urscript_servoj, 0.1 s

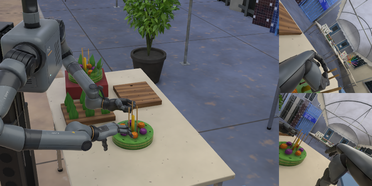R joints -16 72 -24 121 -127 1 -174, 417 -159 173, 37 35 -86, 76 42 50, 96, tips 17 -13 122, 29 106 123, 6 107 125, -18 107 121. L joints -8 48 -47 121 114 48 19, 469 132 161, 75 -66 1, -64 -74 22, 0, tips 17 -36 108, 24 -51 110, 6 -45 64, -14 -43 57. Torso joints 767. Base. Camera 547 -1357 1038, -3 88 -47, 100 5 3
servoj([-0.2715, 1.2516, -0.4148, 2.1119, -2.2209, 0.0224, -3.0295]) # right
rq_move(0) # right
set_thumb([0.017, -0.013, 0.122]) # right
set_index([0.029, 0.106, 0.123]) # right
set_middle([0.006, 0.107, 0.125]) # right
set_ring([-0.018, 0.107, 0.121]) # right
servoj([-0.1340, 0.8405, -0.8267, 2.1156, 1.9883, 0.8334, 0.3360]) # left
rq_move(255) # left
set_thumb([0.017, -0.036, 0.108]) # left
set_index([0.024, -0.051, 0.110]) # left
set_middle([0.006, -0.045, 0.064]) # left
set_ring([-0.014, -0.043, 0.057]) # left
set_torso([0.767])
set_base([0.000, 0.000, 0.0000])

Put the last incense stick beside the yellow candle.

set_index([0.029, 0.106, 0.124]) # right
servoj([-0.1363, 0.8322, -0.8332, 2.1016, 1.9702, 0.8324, 0.3490]) # left
set_thumb([0.018, -0.043, 0.105]) # left
set_index([0.023, -0.045, 0.105]) # left
set_ring([-0.013, -0.043, 0.057]) # left
set_base([0.000, 0.000, 0.0002])
